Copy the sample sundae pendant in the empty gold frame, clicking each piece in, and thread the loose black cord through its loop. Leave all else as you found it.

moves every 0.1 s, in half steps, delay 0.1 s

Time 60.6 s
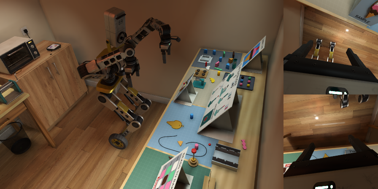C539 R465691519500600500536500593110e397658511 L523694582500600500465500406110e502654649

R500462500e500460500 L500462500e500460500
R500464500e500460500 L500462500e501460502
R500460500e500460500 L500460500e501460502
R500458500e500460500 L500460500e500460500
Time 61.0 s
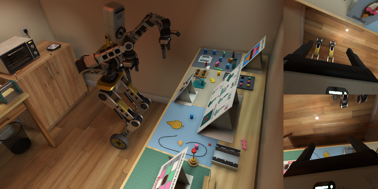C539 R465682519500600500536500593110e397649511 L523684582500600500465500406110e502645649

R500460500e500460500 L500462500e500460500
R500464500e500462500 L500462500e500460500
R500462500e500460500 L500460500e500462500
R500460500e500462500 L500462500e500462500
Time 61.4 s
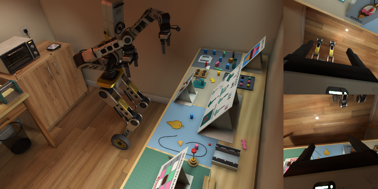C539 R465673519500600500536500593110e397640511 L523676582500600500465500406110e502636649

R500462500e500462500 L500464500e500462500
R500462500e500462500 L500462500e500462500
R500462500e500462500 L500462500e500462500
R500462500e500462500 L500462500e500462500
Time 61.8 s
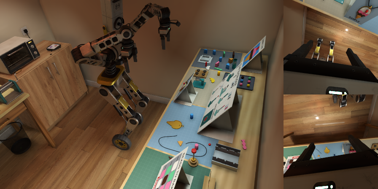C539 R465664519500600500536500593110e397631512 L523667582500600500465500406110e502627649

R500462500e500462500 L500462500e500462500
R500462500e500462500 L499462498e500462500
R500464500e499462498 L499464498e500462500
R500462500e500462500 L500462500e500460500
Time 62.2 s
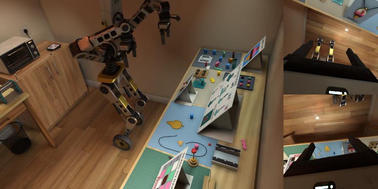C539 R465656519500600500536500593110e397623512 L523658582500600500465500406110e502619649

R500462500e500462500 L501462502e500462500
R500462500e500462500 L500462500e500462500
R500466500e499462498 L500464500e503462500
R500472500e499464496 L500472500e505462504
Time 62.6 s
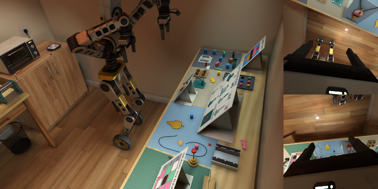C539 R465647519500600500536500593110e397614511 L523650582500600500465500406110e502610649

R500480500e499474496 L500482500e502472503
R500490500e499488498 L500490500e500486500
hold
hold
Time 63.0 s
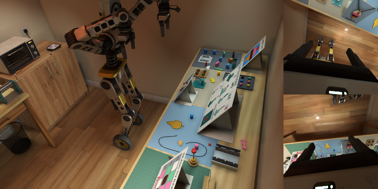C539 R465643519500600500536500593110e397609511 L523646582500600500465500406110e503604649

hold
hold
B499500497
B497500491
B494500482
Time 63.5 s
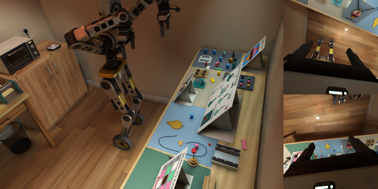C539 R465643519500600500536500593110e396609511 L522646581500600500464500407110e502604649

B491500472
B487500463
R497500500 L499500498 B485501455
B482501447
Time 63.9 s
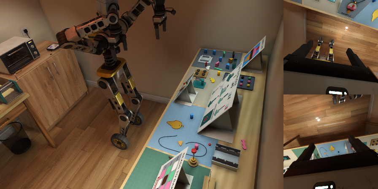C539 R450643517500600500545500589110e384609515 L513646573500600500455500410110e500604644

B480501441
L497498500 B478501435
R497498500 B477502430
B476502426
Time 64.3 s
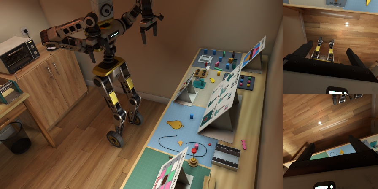C539 R420643517500600500561500579110e356609527 L493646560500600500439500421110e494604633

L500500500 B475502423
R500500500 B474502421
B473502420
B473502421
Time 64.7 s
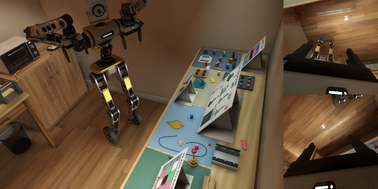C539 R384643525500600500578500562110e325609550 L465646550500600500422500437110e484604620

B474502422
B475502425
B477501429
B478501433
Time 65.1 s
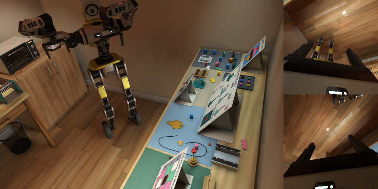C539 R351643542500600500591500542110e299609580 L436646547500600500409500458110e470604610

B480501439
B482501445
B484501453
R502500498 B487501461
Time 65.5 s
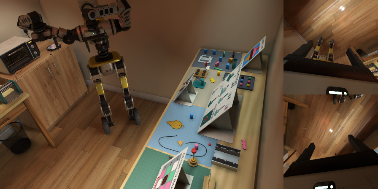C539 R329643560500600500597500525110e284609608 L413645549500600500403500475110e458604605

L502500500 B490500469
B493500477
R502500498 L502500498 B496500487
L504500500
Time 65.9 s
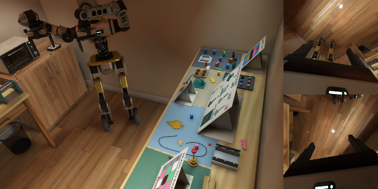C539 R320643569500600500599500516110e279609624 L403645551500600500401500483110e451604603

R504500498 B506500500
B517500500
B527500500
B536500500
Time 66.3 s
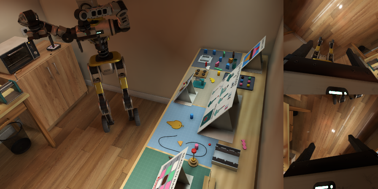C539 R321642565500600500599500516110e279609621 L404645547500600500401500484110e452604600

B545500500
L500500498 B552500500
B558500500
B562500500
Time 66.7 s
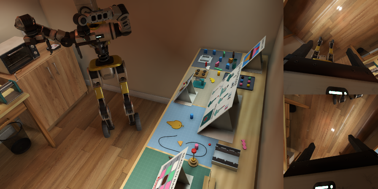C539 R324643544500600500599500516110e282609603 L407645526500600500401500484110e455604581

B565500500
R500500500 B566500500
B565500500
B563500500
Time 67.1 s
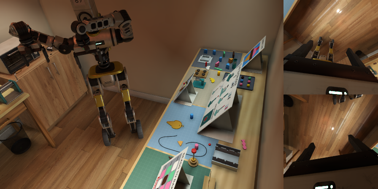C539 R329643515500600500599500516110e287609574 L412645497500600500401500484110e460604553

B560500500
B556500500
B549500500
B541500500
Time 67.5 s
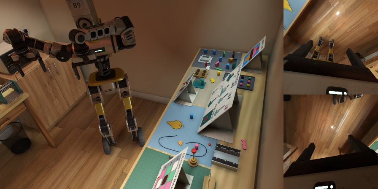C539 R333643489500600500599500516110e291609548 L416646471500600500401500484110e464604526

B532500500
B523500500
B513500500
B505500501
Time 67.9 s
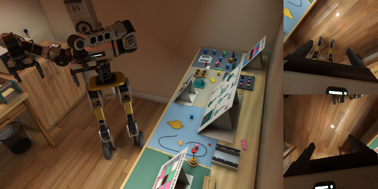C539 R335643476500600500599500516110e294609533 L418646458500600500401500484110e467604511

B504500507
B510500517
B517500527
B524501537
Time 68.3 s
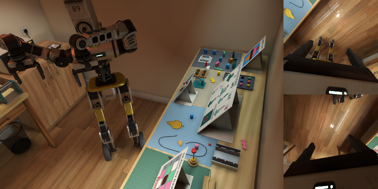C539 R339642472500600500598500520110e295609527 L422645457500600500402500480110e468604510

L504502498 B529501546
R504500498 B534502554
B538502560
B542502566
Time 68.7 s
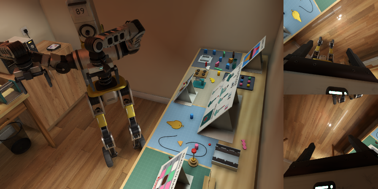C539 R358643450500600500594500534110e305609501 L443645447500600500406500466110e479604507

L502500500 B545503571
B547503575
B548504578
B548504579
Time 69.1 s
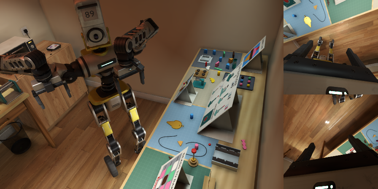C539 R392643422500600500584500554110e328609462 L475645439500600500416500446110e497604506

B548504578
B548503576
B546503573
B543503569
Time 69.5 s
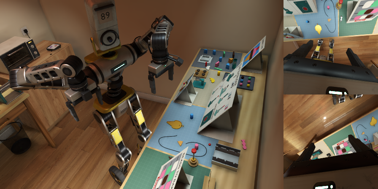C539 R433643403500600500569500573110e362609426 L510645439500600500431500427110e515604509

B539502564
B535502557
B531502550
B526501541
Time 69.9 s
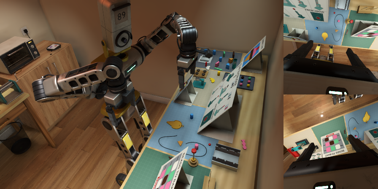C539 R469643395500600500554500584110e396608403 L538645445500600500446500416110e530604515

B520500532
L496500499 B514500523
R494498500 B508500513
hold
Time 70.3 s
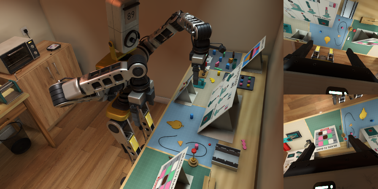C539 R486643393500600500546500589110e416608394 L550646449500600500454500411110e537604519

L497498500
R497500500
hold
hold
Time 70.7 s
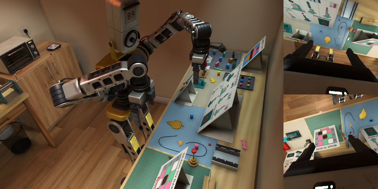C539 R486643393500600500546500589110e417609393 L550645449500600500454500411110e537604519

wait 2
E500505
E500526
E500558
E500591
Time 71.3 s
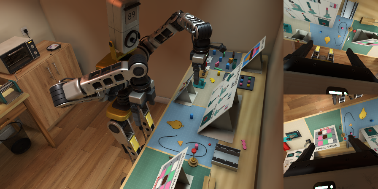C539 R486643393500600500546500589110e417609393 L550645449500600500455500411110e537604519

E500614
E499621
E499609
E500581
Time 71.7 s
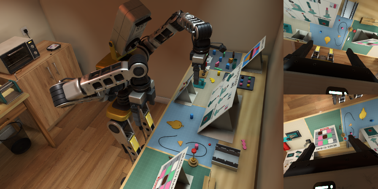C539 R486643393500600500546500589110e417609393 L550645449500600500455500411110e537604519

hold
hold
hold
hold
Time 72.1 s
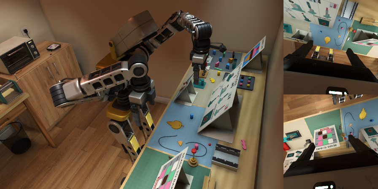C539 R486643393500600500546500589110e417609393 L550645449500600500455500411110e537604519

hold
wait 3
R497500497
R493502493501504499500
R489506486502508496500
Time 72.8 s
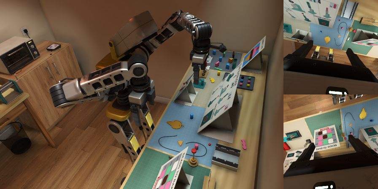C539 R486643393500600500546500589110e417609393 L550645450500600500455500411110e537604519

R484510480502510496500e477518497
R479512475503510494500e472522497
R477516473504512493500e470532492
R475522471504514493500e468542489
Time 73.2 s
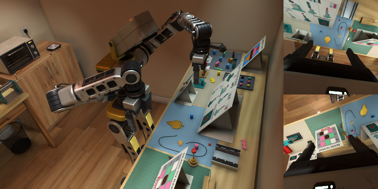C539 R482645388504600502553496585110e412613392 L550645450500600500455500411110e537604519

R475530471506516492500e469548488
R479536473509514492500e471554487
R482542476509512492500e476562484
R491548481512512492500e483568483
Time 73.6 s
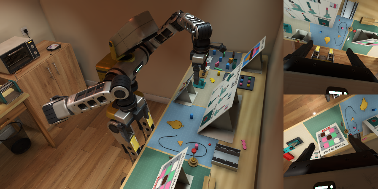C539 R477652382511599507561487578110e406624389 L550645450500600500455500411110e537604519

R502552487512508492500e493568481
R513556493512504492500
R525558503510500493500e516576476
R539558515511496495500e530572477
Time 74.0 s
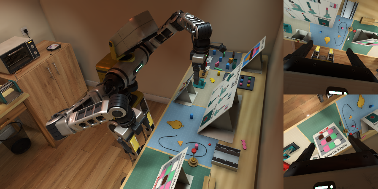C539 R478664380519597515564476573110e404640385 L550645449500600500455500411110e537604519

R553558527513492496500e546572476 Le499500501
R566556540511488497500e559568474
R574548551509482497500e573556478
R576546563506478500500e580544482
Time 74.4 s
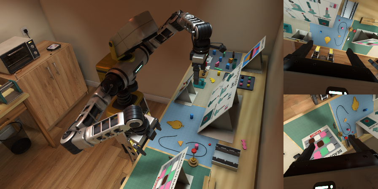C539 R491677387520595525557468575110e414656379 L550645449500600500454500411110e537604519

R576538568503478503500e588530485
R573530574500476503500e589516489
R565526577496474504500e589510495
R558522575490474504500e589500501
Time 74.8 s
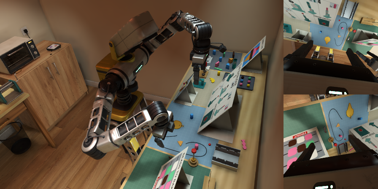C539 R507685403512595529543468584110e433663376 L550646449500600500455500411110e537604519

R551518573487476504500e585490505
R544514569486476502500e580482509
R535512560484478504500e572478512
R529510550483480502500e562472513
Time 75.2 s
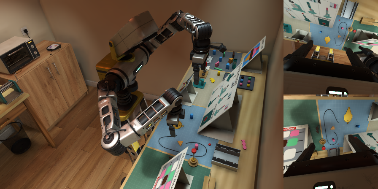C539 R518688418504598521527479594110e453661377 L550645450500600500455500411110e537604519

R523508544483482502500e555470514
R518506536483486502500e552472517
R513506529484488501500e538474514
R509504521487490501500e532480511
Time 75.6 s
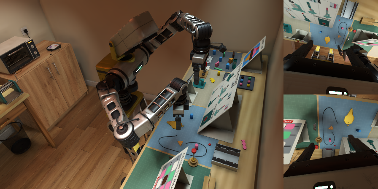C539 R523690428500600507515493599110e466655381 L550646450500600500455500411110e537605519

R507502516489492500500e525484512
R505504509492496500500e515490507
R504502504497498500500e506490503
R501500501e500496500
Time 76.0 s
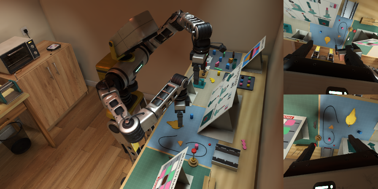C539 R524691431500600500510500599110e472651383 L550645450500600500455500411110e537604519

hold
hold
R500500500500500500460
R499494501500500500460
R499494501500500500460
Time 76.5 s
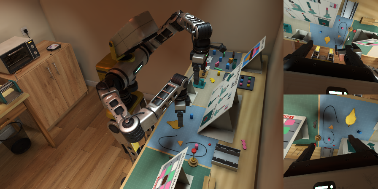C539 R524691431500600500510500599104e472651383 L550645449500600500455500411110e537604519

R500530500500500500474
R500576500
R499602499
R500606500
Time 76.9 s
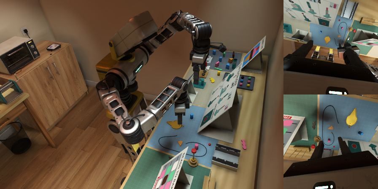C539 R524698431500600500510500599048e471654383 L550645450500600500455500411110e537604519

R500606500
R500606500
R500602500
R500594500
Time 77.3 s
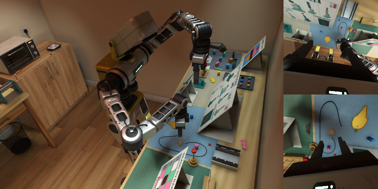C539 R524722431500600500510500599048e470665383 L550645450500600500455500411110e537604519

R500570500
R500544500
R500520500
hold
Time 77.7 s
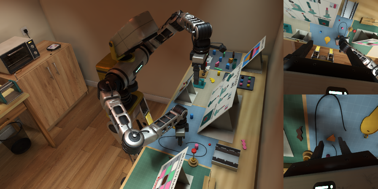C539 R524738431500600500510500599048e469673385 L550645449500600500455500411110e537604519

hold
R501508499
R504518499500502500500
R503524500
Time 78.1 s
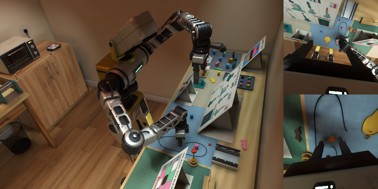C539 R524740431500600500510500599048e469673385 L550645450500600500455500411110e537604519

R501522501
R500520500
R500518500
hold
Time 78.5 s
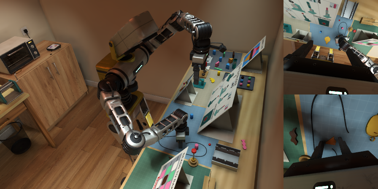C539 R524745431500600500511500599048e470675386 L550645449500600500455500411110e537604519

hold
R500506500
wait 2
R500502500500502500500
R501498499
R501496499
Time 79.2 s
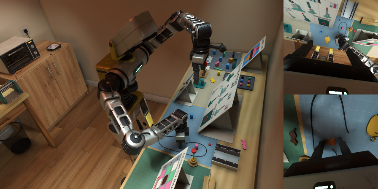C539 R524745431500600500512500599048e470676386 L550645450500600500455500411110e537604519

hold
hold
hold
R500500500500500500460
R500500500500500500460
